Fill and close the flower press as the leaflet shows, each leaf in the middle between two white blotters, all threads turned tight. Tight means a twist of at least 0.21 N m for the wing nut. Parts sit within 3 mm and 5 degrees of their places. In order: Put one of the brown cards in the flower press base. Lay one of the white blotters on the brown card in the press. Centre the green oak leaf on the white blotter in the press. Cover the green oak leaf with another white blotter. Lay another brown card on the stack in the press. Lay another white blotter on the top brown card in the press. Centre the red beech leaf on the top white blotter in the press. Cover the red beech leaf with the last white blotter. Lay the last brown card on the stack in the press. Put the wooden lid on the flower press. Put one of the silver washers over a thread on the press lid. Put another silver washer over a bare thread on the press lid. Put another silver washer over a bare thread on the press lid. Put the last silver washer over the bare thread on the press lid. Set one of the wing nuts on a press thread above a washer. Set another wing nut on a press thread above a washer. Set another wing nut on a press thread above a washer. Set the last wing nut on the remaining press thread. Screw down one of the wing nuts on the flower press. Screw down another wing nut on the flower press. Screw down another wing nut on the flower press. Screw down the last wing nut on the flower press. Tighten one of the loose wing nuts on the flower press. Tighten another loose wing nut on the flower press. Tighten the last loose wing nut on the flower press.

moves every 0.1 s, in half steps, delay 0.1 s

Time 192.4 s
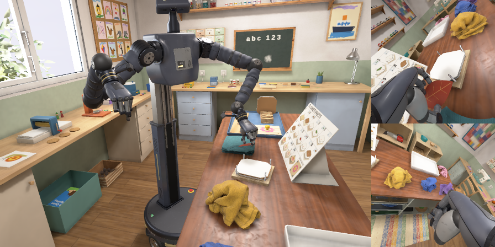C521 R443568453501600500568499427000t521544580i517548625m506543574r490540566l478539560e387565522 L578639532509598482467520592036t515488612i515419613m506455563r490458556l478458551e606547614

L502498440507464509500
L502498438505462509500e475504429
L498498440505464507500
L496496437507464507500
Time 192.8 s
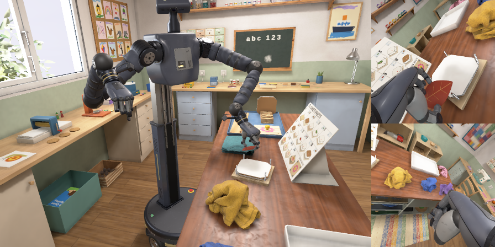C521 R444568453500600500568500427000t521544580i517548625m506543574r490540566l478539560e387565522 L578638519507599489443513581036t515488612i515419613m506455563r490458556l478458551e601549601

L494496439507464509500
L496494437507464507500
L498500440507464507500
L497514443505466507500
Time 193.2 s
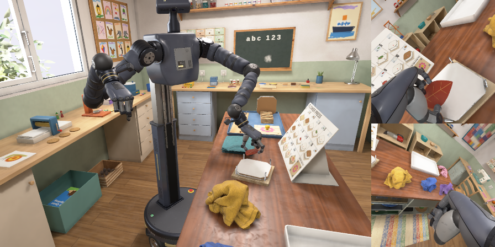C521 R444568453501600500568500427000t521544580i517548625m506543574r490540566l478539560e387565522 L577637506503600496423505564036t515488612i515419613m506455563r490458556l478458551e594551587

L501532452505470507500e445518446
L503540470504480504500
L503538486
L504524498
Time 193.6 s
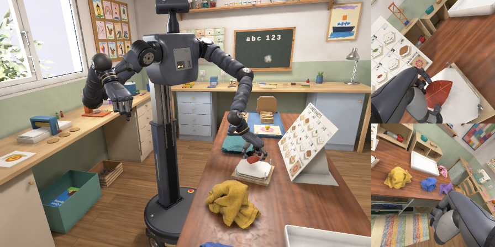C521 R443568453501600500568499427000t521544580i517548625m506543574r490540566l478539560e387565521 L576643497499600500412500548036t515488612i515419613m506455563r490458556l478458551e583555576

L506510501
hold
hold
hold
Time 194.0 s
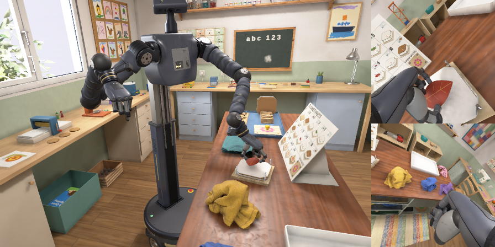C521 R443568453501600500568499427000t521544580i517548625m506543574r490540566l478539560e387564521 L575644497500600499413500549036t515488612i515419613m506455563r490458556l478458551e581557576

hold
L510506499
L512508499
L514508501
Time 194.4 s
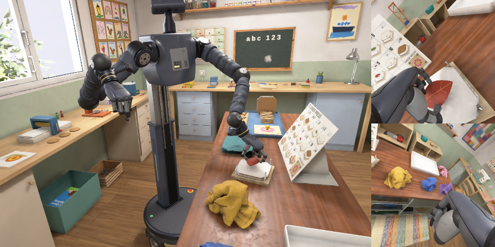C521 R443568453501600500568499427000t521544580i517548625m506543574r490540566l478539560e387564520 L576644497500600499413500549036t515488612i515419613m506455563r490458556l478458551e582557577

hold
hold
hold
hold
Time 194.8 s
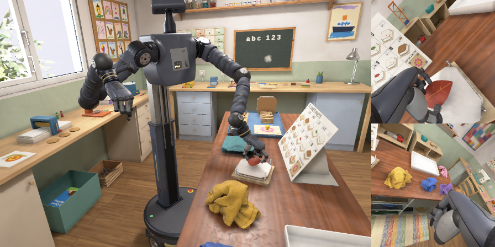C521 R444567453501600500568499427000t521544580i517548625m506543574r490540566l478539560e387564519 L578645498500600499413500549036t515488612i515419613m506455563r490458556l478458551e582557577

L500518496502498498500
L500532496504496498500
L498534496
L500526496
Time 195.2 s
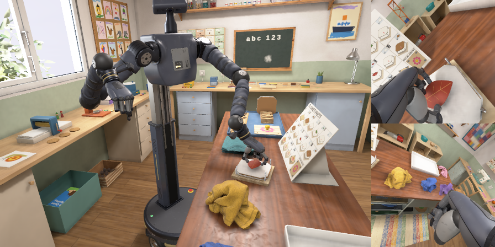C521 R444567453501600500568499427000t521544580i517548625m506543574r490540566l478539560e387564520 L578649497500600501412500547036t515488612i515419613m506455563r490458556l478458551e579559576

L498518498
L500508500t500495499i501504500
Lt500498500i500501500
Lt500501501i500499501
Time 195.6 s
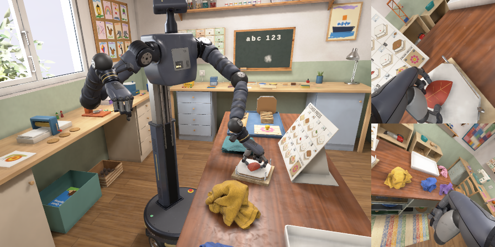C521 R443568453501600500568499427000t521544580i517548625m506543574r490540566l478539560e387564520 L577651497500600501412500547036t515488612i516419614m506455563r490458556l478458551e576561575

L504502498t500501502i500499502
Li500500501
Lm500501502r500501502l500501501
Lt500502502i500498503m500501506r500501504l501502503
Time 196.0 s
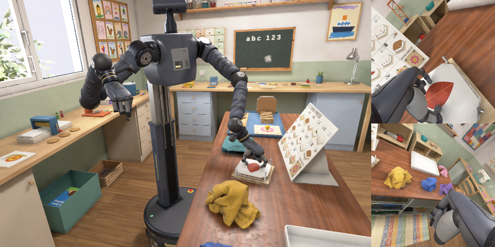C521 R443568453501600500568499427000t521544580i517548625m506543574r490540566l478539560e387564520 L577651497501600501412500547038t515489614i515418615m506455563r490458556l478458551e577561575

L504502500t500502502i500497503m500502507l501502505
L504500500t500503504i500497504m500501507r500501506l500500504
L506498499i500498502l500500503
L506498499m500500503r500501504
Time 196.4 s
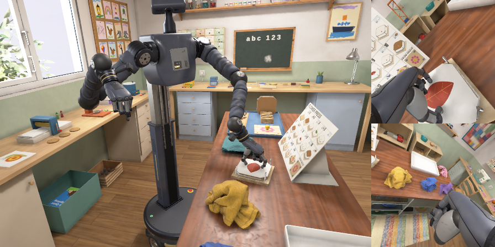C521 R443568453501600500568499427000t521544580i517548625m506543574r490540566l478539560e387564520 L577650497501600501412500547041t515492618i515414619m506457571r490459562l478460556e577561576

L506500499r500500502l500500502
hold
Lm500499501r500500501
Ll501500501
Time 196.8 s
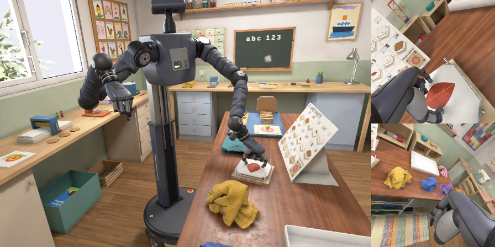C521 R443568453501600500568499427000t521544580i517548625m506543574r490540566l478539560e387564519 L577649497500600501412500547042t515492619i515414620m506457573r490460565l478460558e578560576

Lm500500501
hold
L498504498l500501501
L496502498
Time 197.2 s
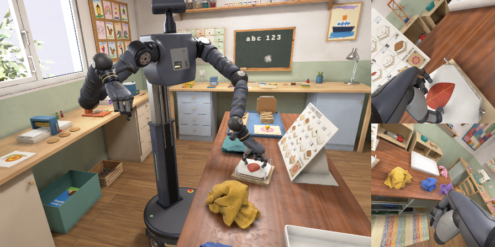C521 R444568453501600500568499427000t521544580i517548625m506543574r490540566l478539560e387564519 L577649497500600501412500547042t515492619i515414620m506457574r490460566l479460559e578560576

L496502498
hold
hold
hold
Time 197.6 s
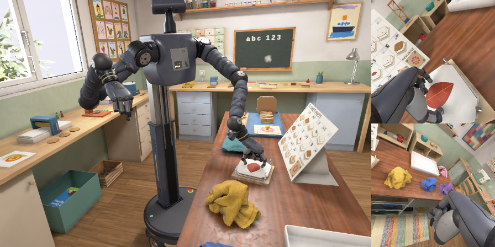C521 R443568453501600500568499427000t521544580i517548625m506543574r490540566l478539560e387564519 L576649497501600501412500547042t515492619i515414620m506457574r490460566l479461560e578560575

L504502500
L504488500e501482488
R510500497 L504470498e511472489
R527500487 L504460498
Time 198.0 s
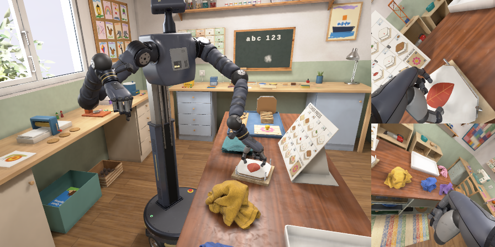C521 R443568453501600500568499427000t521544580i517548625m506543574r490540566l478539560e387563519 L576646497501600501412500547042t515492619i515414620m506457574r490460566l479461560e579559576

R545500474 L504456500
R562500462 L506464499
R573500455 L504474498
R577500451 L502490498
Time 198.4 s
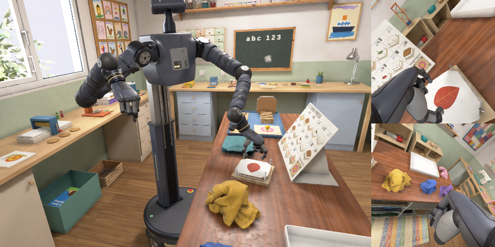C521 R452567447500600500568500427000t521544580i517548625m506543574r490540566l478539560e388559512 L576637497501600501412500547042t515492619i515414620m506457574r490460566l479461560e584554577

R577500451 L502498498
R577498451
R579498453
R577498455
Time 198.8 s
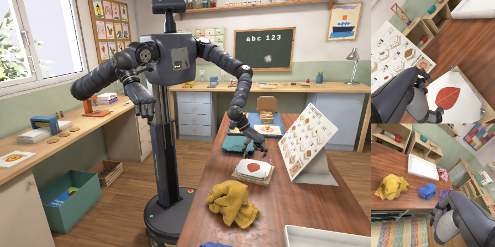C521 R467567437499600500568501427000t521544580i517548625m506543574r490540566l478539560e392547498 L577636497500600501412500547042t515492619i515414620m506457574r490460566l479461560e585553577

R573498457e528472463
R566500458e539508470
R564502458e555536471
R562504458
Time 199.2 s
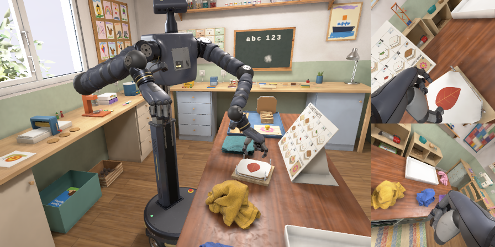C521 R480566429500600500568500427000t521544580i517548625m506543574r490540566l478539560e399540488 L577636497500600501412500547042t515492619i515414620m506457574r490460566l479461560e584553577

R560502458500500500500
R554502461
R539500470
R520500480 L494500497500500498500
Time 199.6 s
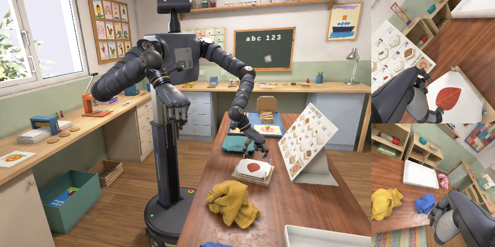C521 R495566420499600501568501427000t521544580i517548625m506543574r490540566l478539560e417548480 L578636497500600501412499547042t515492619i515414620m506457574r490460566l479461560e584553576

R505500490
R500502498 L496502500
hold
hold
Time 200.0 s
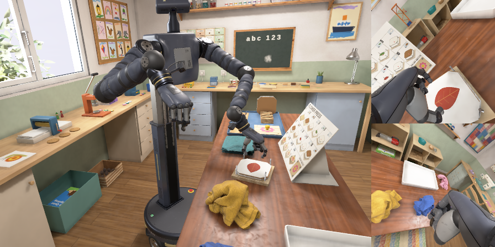C521 R494567418500600500568500427000t521544580i517548625m506543574r490540566l478539560e419548480 L576636497501600501412500547042t515492619i515414620m506457574r490460566l479461560e583553575

hold
hold
R506502501 L506502501
R506502499 L504502500
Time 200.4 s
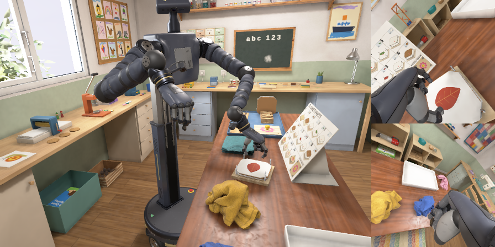C521 R496566419500600500568500427000t521544580i517548625m506543574r490540566l478539560e419548480 L577636497501600501412500547042t515492619i515414620m506457574r490460566l479461560e583553575

L502502500
hold
R502500502
hold
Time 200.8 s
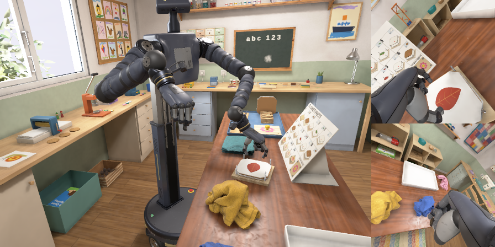C521 R496566418500600500568500427000t521544580i517548625m506543574r490540566l478539560e420548479 L577636497501600501412500547042t515492619i515414620m506457574r490460566l479461560e583553575

hold
Lt500502501i500497502m500500503
Lt501508504i502491505m499496520
Lt499514505i505485505m499474542
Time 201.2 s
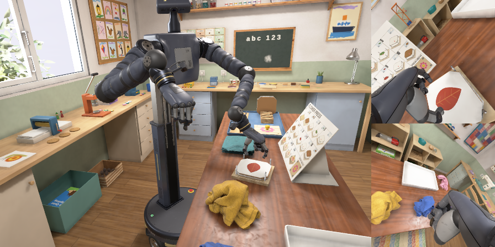C521 R496566419500600500568500427000t521544580i517548625m506543574r490540566l478539560e420548479 L577636497501600501412500547045t515494620i515411621m506457577r490460566l479461560e583553575

Lt500515503i506488503m500451544
Lt500511500i506495501m501444527
Lt500506499i504496499m501468507
Li502497499m501483499
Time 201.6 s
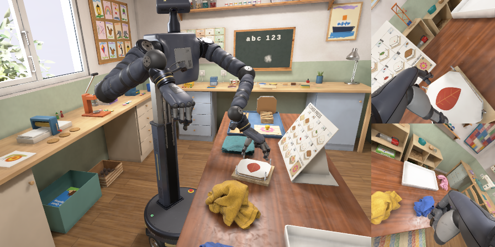C521 R496566418500600500568500427000t521544580i517548625m506543574r490540566l478539560e420548479 L577636497501600501412500547095t515511623i523397625m506404626r490460566l479461560e583553575

Lm500493499
Lm500495500
L507500509500498500500t500488502i500507501m500509501
L522496526500492500500t500483501i500512500m500513500
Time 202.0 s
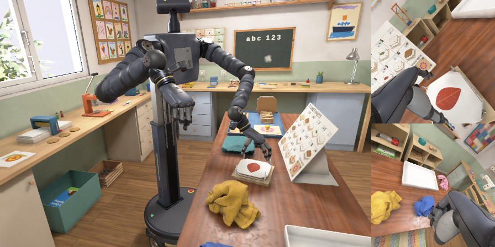C521 R496566418500600500568500427000t521544580i517548625m506543574r490540566l478539560e420548479 L577636497501600501412500547096t515512623i524396625m506394625r490460566l479461560e583553575

L541492548500486500500i500510500m500512500e539484534
R502502502 L559490570500480500500t500490500i500506499m500511500e551480549
L568488583500478502500t500486500i500509499m500512500e556482562
L572486587500476502500t500486500i500510500m500512500e555482570
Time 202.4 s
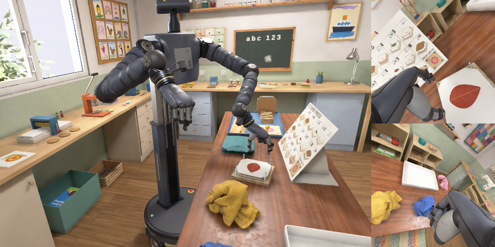C521 R496566418500600500568500427000t521544580i517548625m506543574r490540566l478539560e419548479 L587634509501600501407501536068t515493624i523409626m506411625r490460566l479461560e590551582

L572484587500476500500t500489500i500510500m500512500e549480571
L570486587500476500500t500491500i500512500m500512500e543478573
L570486587500476500500t500491500i500512500m500512500e537480572
L570486587502476500500t500491500i500513500m500512500e533480574
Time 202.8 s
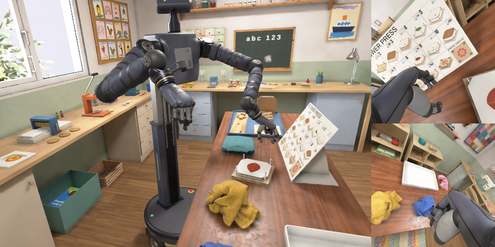C521 R496566418500600500568500427000t521544580i517548625m506543574r490540566l478539560e419548479 L602630527501600500402500519038t515479624i523424626m506427626r490460566l479461560e601547598

L570486587502476500500t500491500i500512500m500505500e529476573
L570486587500476500500t500497500i500506500m500506500e525474573
L570486587500476500500t500496500i500504500e521474574
L572486587500476500500t500497499i500503499m500503499l500500499e517474574
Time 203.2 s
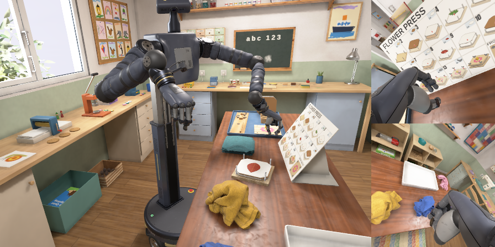C521 R496566419500600500568500427000t521544580i517548625m506543574r490540566l478539560e419548480 L617626546501600501400501502019t515470625i523437626m506437626r490460566l479461560e607542614

L572486585500474500500t500499500i500502500m500501500l501500500
L570486585500474500500t500499500
L570486587500476500500
L570486587500476500500e502472564
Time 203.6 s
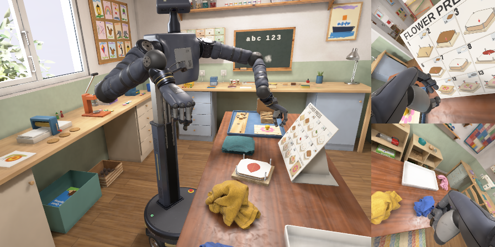C521 R496566419500600500568500427000t521544580i517548625m506543574r490540566l478539560e419548479 L632623564500600500401500483014t515468624i523439626m506439626r490460566l479461560e610538629

L570486587500476500500e501470556
L570484585500476500500
L570486587502476500500
L572486587500476500500
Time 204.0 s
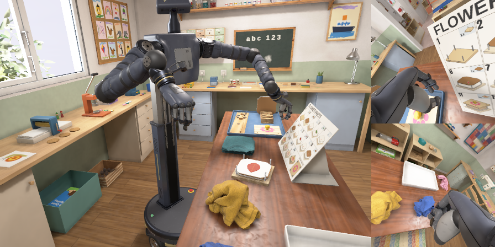C521 R496566419500600500568500427000t521544580i517548625m506543574r490540566l478539560e419549479 L646619583500600500406500466014t515468624i523439626m506439626r490460566l479461560e610533642

L572486587500476500500
L570486587500476500500
L570486587500476500500e493484529
L570486587500476500500e496482522
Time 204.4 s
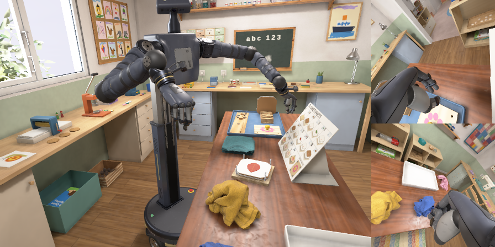C521 R496566419500600500568500427000t521544580i517548625m506543574r490540566l478539560e419549479 L662616602500600500414500449014t515468624i523439626m506439626r490460566l479461560e608530652

L570484585500476500500
L570484585500476498500
L570486587500476498500
L570486587500476500500
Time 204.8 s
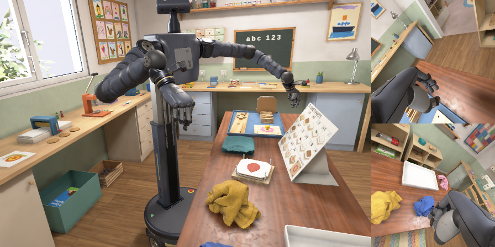C521 R496566419500600500568500427000t521544580i517548625m506543574r490540566l478539560e419548479 L676612620500600500424500435014t515468624i523439626m506439626r490460566l479461560e607528656

L568486583500476500500
L561488574500478500500
L550490561500482498500
L536492546502488498500
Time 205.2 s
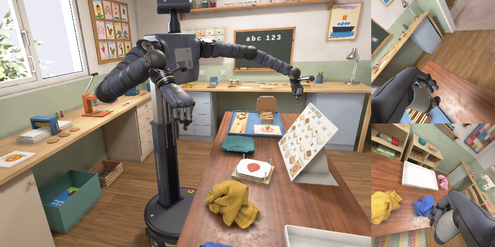C521 R496566419500600500568500427000t521544580i517548625m506543574r490540566l478539560e419548479 L690609637499600499436499423014t515468624i523439626m506439626r490460566l479461560e608529653

L523496528502492500500
hold
L504502502
L502502500500500498500
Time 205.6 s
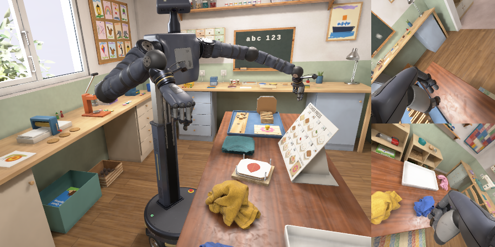C521 R496566419500600500568500427000t521544580i517548625m506543574r490540566l478539560e419548479 L694607642499600500440499420014t515468624i523439626m506439626r490460566l479461560e608531649

hold
L500504500
B500500503
B500500513
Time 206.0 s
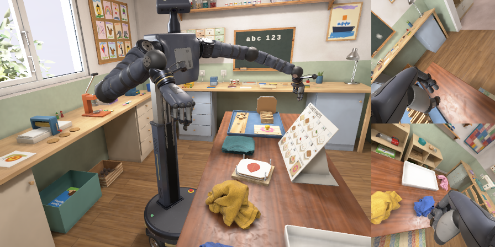C521 R496566419500600500568500427000t521544580i517548625m506543574r490540566l478539560e419548479 L694608642500600500440500420014t515468624i523439626m506439626r490460566l479461560e608531650

B500500529
R504502502 L501502506 B500500546
R508500505 B500500559
L501506508 B500500567
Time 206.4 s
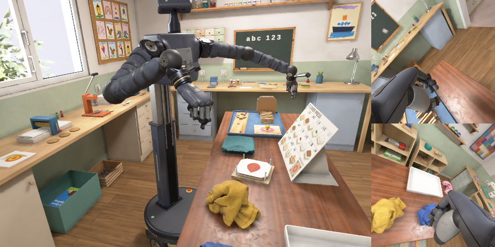C521 R514567421500600500575500434000t521544580i517548625m506543574r490540566l478539560e429549475 L689607664500600500448500414014t515468624i523439626m506439626r490460566l479461560e604531660

Le502488500 B500500569
L500502502 B500500566
R498504498500498500500 B500500558
R498504498 B500500546
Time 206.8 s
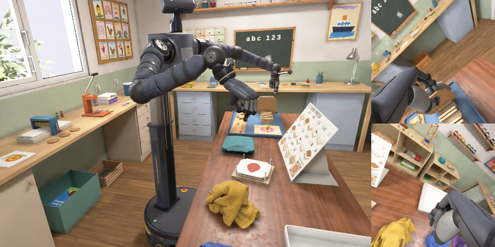C521 R550566433500600500587500450000t521544580i517548625m506543574r490540566l478539560e455548468 L672608706500600500466500406014t515468624i523439626m506439626r490460566l479461560e590529684

R498502498500500500500 L500502496 B500500531
L502502496 B500500514
R496502496 L505502492
hold
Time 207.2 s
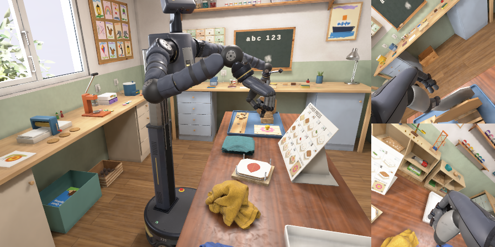C521 R562566439500600500591500458000t521544580i517548625m506543574r490540566l478539560e469548467 L663608721500600499474500403014t515468624i523439626m506439626r490460566l479461560e581529695

R502506496
hold
hold
L502504504
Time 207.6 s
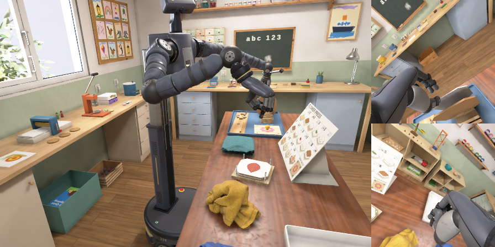C521 R562566438500600500591500458000t521544580i517548625m506543574r490540566l478539560e468548467 L664607719500600500474500404014t515468624i523439626m506439626r490460566l479461560e582530694

R502502500
hold
hold
L505518494
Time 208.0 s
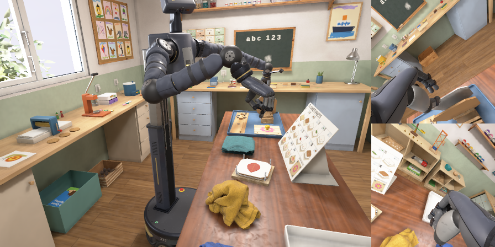C521 R561566438500600500591500457000t521544580i517548625m506543574r490540566l478539560e468548467 L664607719500600500474500404014t515468624i523439626m506439626r490460566l479461560e582530694

L505534492
L505538494
L504532498
L502520500
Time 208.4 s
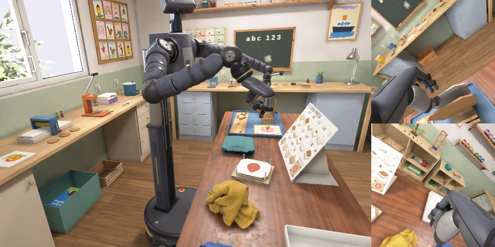C521 R562566438500600500591500458000t521544580i517548625m506543574r490540566l478539560e468548467 L664613718500600500474500404014t515468624i523439626m506439626r490460566l479461560e583532691

hold
hold
hold
hold
